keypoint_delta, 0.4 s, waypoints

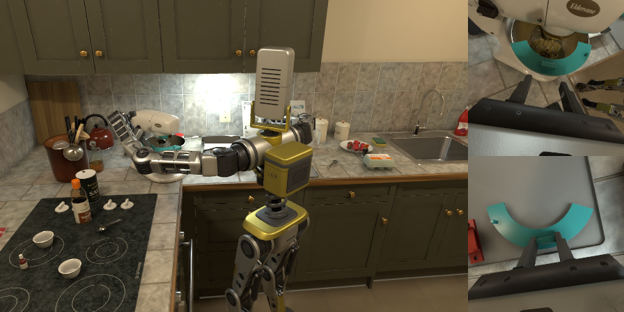R 217 815 1785, 5 90 -44, -99 0 -11, 35. L -428 617 1452, 31 78 54, 87 0 -50, 55. Base. Camera 842, 0 42 91, 100 -1 0

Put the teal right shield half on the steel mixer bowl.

R500498500490500499510500501 B500500500
